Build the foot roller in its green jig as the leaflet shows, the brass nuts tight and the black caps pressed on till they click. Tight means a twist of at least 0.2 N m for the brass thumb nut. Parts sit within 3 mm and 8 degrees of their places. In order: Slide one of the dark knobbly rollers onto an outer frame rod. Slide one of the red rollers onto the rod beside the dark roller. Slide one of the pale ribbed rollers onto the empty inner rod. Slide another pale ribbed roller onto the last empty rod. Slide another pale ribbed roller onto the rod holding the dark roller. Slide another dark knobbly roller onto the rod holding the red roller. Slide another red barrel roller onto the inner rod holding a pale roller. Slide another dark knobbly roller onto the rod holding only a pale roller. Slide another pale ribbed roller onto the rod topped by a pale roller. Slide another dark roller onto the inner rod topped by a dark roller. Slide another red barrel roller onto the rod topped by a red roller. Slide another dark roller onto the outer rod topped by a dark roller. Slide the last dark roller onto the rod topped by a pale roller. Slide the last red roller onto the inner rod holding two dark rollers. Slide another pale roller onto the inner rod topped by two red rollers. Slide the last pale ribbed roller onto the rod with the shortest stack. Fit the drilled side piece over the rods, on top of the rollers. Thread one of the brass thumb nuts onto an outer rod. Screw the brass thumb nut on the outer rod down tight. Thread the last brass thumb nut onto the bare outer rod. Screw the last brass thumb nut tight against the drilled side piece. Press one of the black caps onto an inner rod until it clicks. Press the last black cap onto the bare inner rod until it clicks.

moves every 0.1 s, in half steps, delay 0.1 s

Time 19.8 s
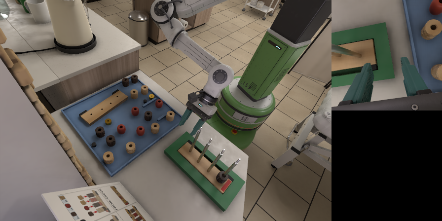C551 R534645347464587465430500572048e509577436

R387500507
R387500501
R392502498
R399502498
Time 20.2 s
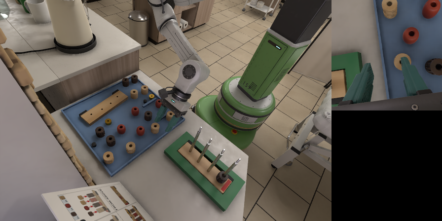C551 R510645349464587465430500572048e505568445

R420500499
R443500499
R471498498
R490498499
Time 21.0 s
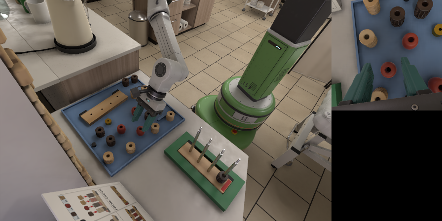C551 R491646348464587465430500572048e503563447

R503552499
R502544501
R502526501
R500508500
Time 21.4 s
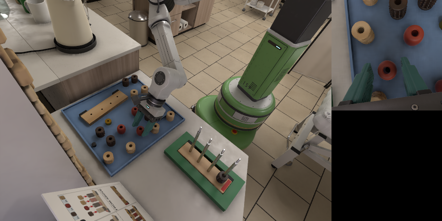C551 R492655348464587465430500572048e505569445

hold
R500498500500500500475
hold
hold
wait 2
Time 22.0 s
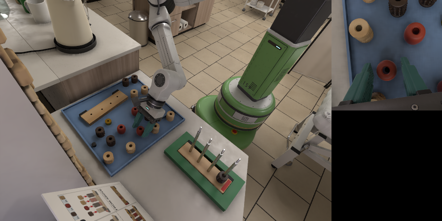C551 R492656348464587465430500572039e506569445

hold
hold
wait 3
R500476500
R502450501
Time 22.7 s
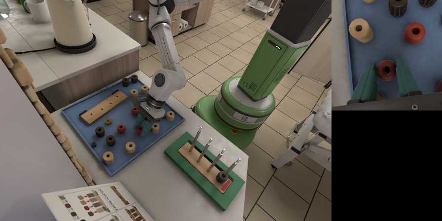C551 R492656348464587465430500572033e506569445

R505424498
R511408493
R525400483500498500500
R541406474
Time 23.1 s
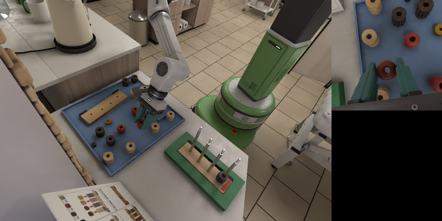C551 R493639347464586465430500572033e502556446

R554412466500498500500
R562418462500498500500
R567424460500496500500
R571432455
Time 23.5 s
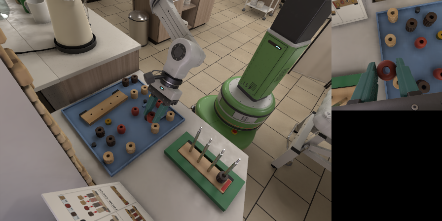C551 R503623341465586464429500571033e500549441

R579442449500496500500
R584454447
R587466446500496500500
R592476443500494500500
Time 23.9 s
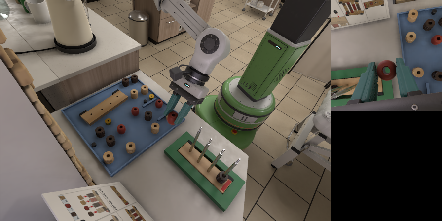C551 R520610331465586463427500569033e500544426

R595488442
R593496441500496500500
R589500445500496500500
R584500449500496500500
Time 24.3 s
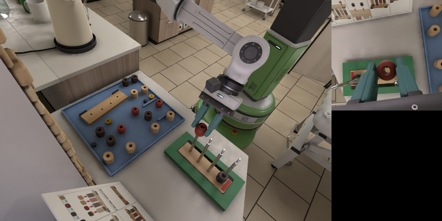C551 R539607319467586462425500566033e504545406

R568502458500496500500
R549502470
R526500486
hold
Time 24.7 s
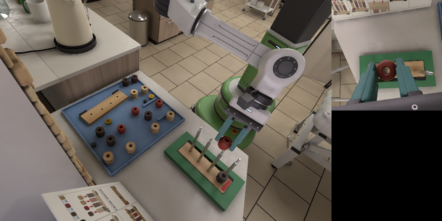C551 R554608310467586462424500565033e512547391

hold
hold
hold
R500518500
R500536500
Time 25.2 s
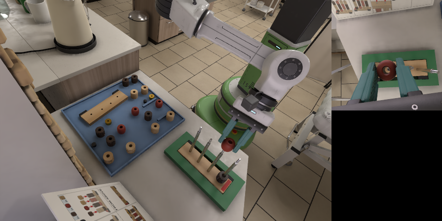C551 R555608309468586462424500564033e512547390

R502548501
R502550501
R500558500e506528500
R500568500
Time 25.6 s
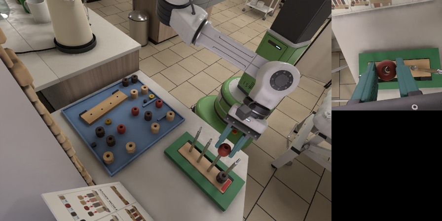C551 R555617309467586462424500565033e513553390

R500586500
R502600501
R502600501
R499590502
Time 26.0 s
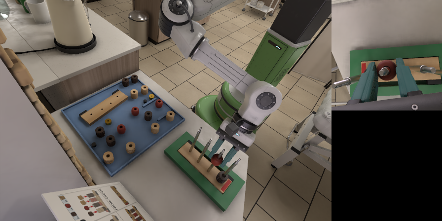C551 R555635309467587462424500565033e516562390

R499570502
R502548501500498500510
R502524501500498500506
hold
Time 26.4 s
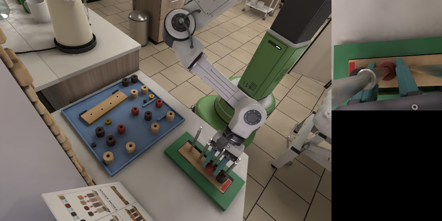C551 R555650309467586461423500564032e520571391

hold
hold
hold
hold
hold
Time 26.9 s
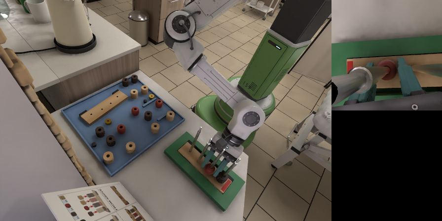C551 R555651309468586461423500564038e520572391

R514488515
R526478535
R530472549
R519472555500502500510e482490521
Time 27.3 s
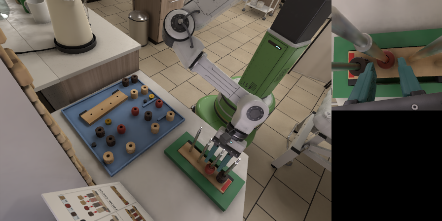C551 R559647315468586461423500564038e518571393

R490482564
R459490568500504500500
R434496572501506498500
R423498575500506500500
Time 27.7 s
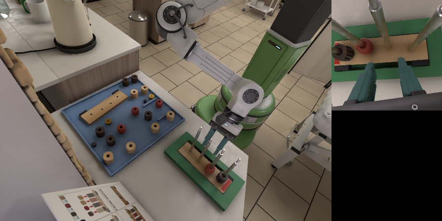C551 R552645329467586462425501566048e511568406

R415498572502506501500
R412494564
R406490556500504500500
R401490552500506500500
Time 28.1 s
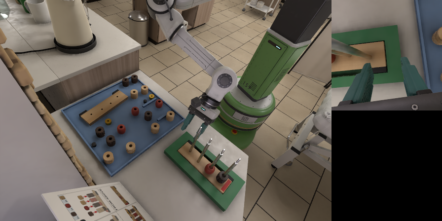C551 R536644342466586463427500568048e505563420

R398486543500506500500
R399486534500504500500
R409492525500504500500
R426502518500504500500
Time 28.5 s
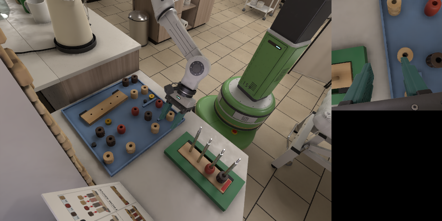C551 R515641351465586464429500571048e500554437

R454518511
R475530506e506524513
R491522501e506526506
R497508501e504514501
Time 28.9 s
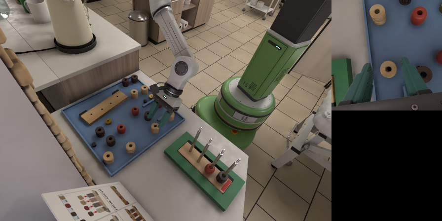C551 R506646353464587465430500572048e501554443

Re502506501
hold
hold
R503520499
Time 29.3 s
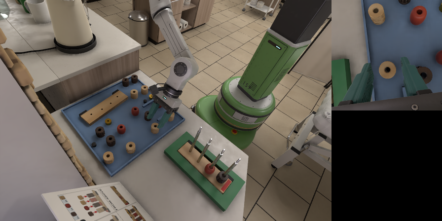C551 R506646353464586465430500572048e501555443

R503542499e512546502
R503550499e519566511
R500544500e518554509
R500526500500500500500e510528501
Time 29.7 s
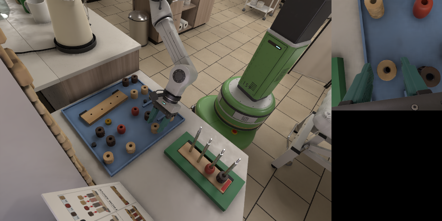C551 R506654352464587465430500572048e503563444

Re504510499
hold
R500498500500500500475
hold
hold
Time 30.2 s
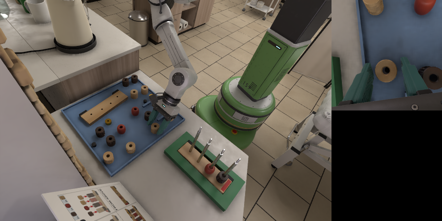C551 R506656352464587465430500572048e504566445

hold
hold
hold
hold
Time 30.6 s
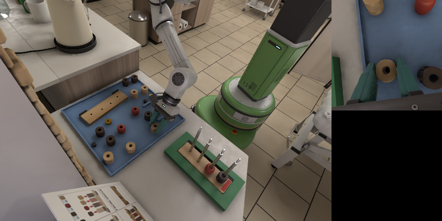C551 R506656352464587465430500572034e504566445

hold
R500474500
R501446498
R505418498
R511400493
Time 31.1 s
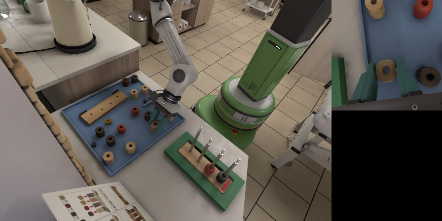C551 R506651352464586465430500572034e503563445

R521392482500502500500
R534396470500504500500
R546404461502504501500
R555410453502504501500
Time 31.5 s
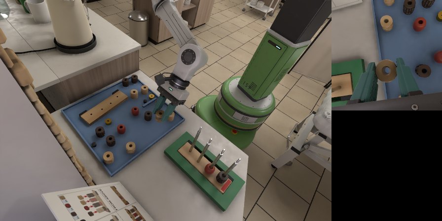C551 R511630349464586465431501573034e500549442

R562422445500504500500
R570434440500504500500
R576448434500506500500
R581462431500508500500
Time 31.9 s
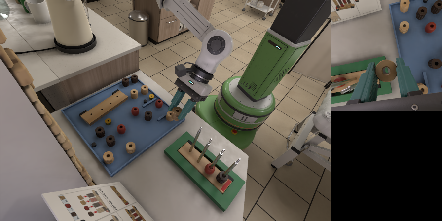C551 R523613338463587466433500574034e499541426

R582480429500508500500
R579492432500506500500
R564498444500504500500
R546500461e528502440
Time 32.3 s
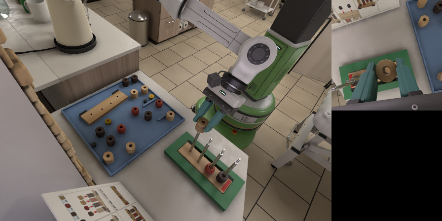C551 R540608323461587469437500578034e505542403

R526500481
hold
hold
R500500500
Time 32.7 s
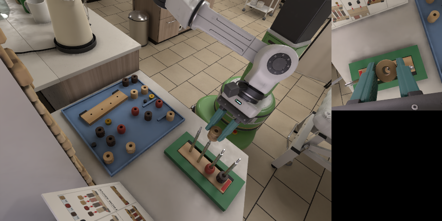C551 R547608318461587469438500578034e509542395

hold
R500510500500502500500
R498526499
R498540499500500500500
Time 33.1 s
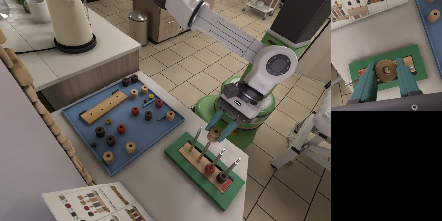C551 R547609318461587469439500579034e509543394

R500548500
R502554501
R502562501
R500578500
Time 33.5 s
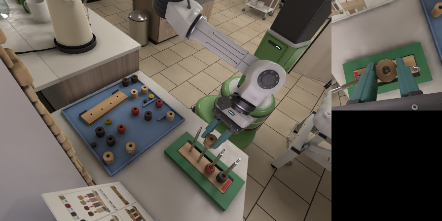C551 R546622318461587469438500579034e511551394

R500596500
R500602500
R499598502e518552498
R501580503
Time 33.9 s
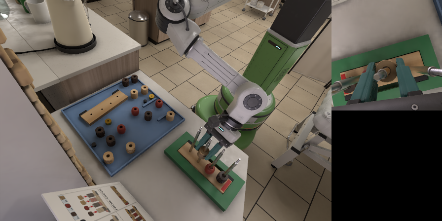C551 R546640318461587469439500579033e513560394

R502558501
R500534500500500500510
R500516500500500500505
hold
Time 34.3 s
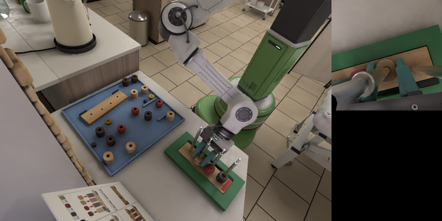C551 R546651318461587469438500579033e516568394

hold
hold
hold
hold
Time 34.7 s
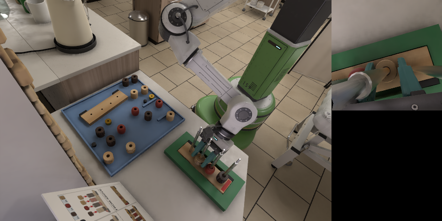C551 R546651318461587469438500579038e516568394

hold
R516488514
R534478529
R551468543
R556466552500500500510
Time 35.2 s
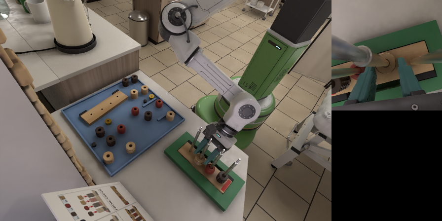C551 R551648322461587469438500579038e516568394

R537472558
R504482561500498500500
R466492567500496500500
R441500572500494500500e456466578
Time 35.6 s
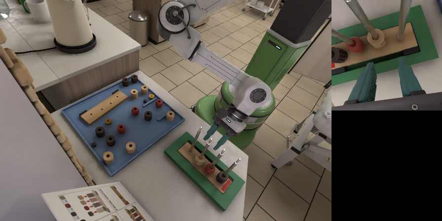C551 R557643332461587469438501578038e514568398

R429506577502494501500
R424506577502494501500
R423508579500496500500e470480617
R423506579500496500500e479494637
